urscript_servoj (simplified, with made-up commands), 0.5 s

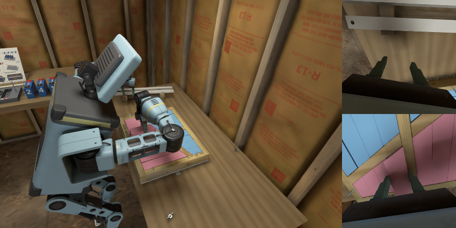R joints 115 7 -83 111 91 -97 -76, 354 42 98, 0 0 -100, 0 -100 0, 49. L joints 110 91 -75 125 95 -96 -81, 356 442 110, 0 0 -100, 91 -41 0, 63. Torso joints 403. Base. Camera 133 -809 843, 34 73 -59, 92 -40 4
right: servoj([2.0079, 0.1184, -1.4445, 1.9294, 1.5854, -1.6930, -1.3321])
right: rq_move(142)
left: servoj([1.9175, 1.5970, -1.3051, 2.1792, 1.6502, -1.6841, -1.4117])
left: rq_move(110)
set_torso([0.403])
set_base([0.000, 0.000, 0.0000])

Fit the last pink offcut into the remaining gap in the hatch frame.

right: servoj([1.9919, 0.1209, -1.4602, 1.9325, 1.5642, -1.6819, -1.3335])
right: rq_move(147)
set_base([0.000, 0.000, 0.0001])
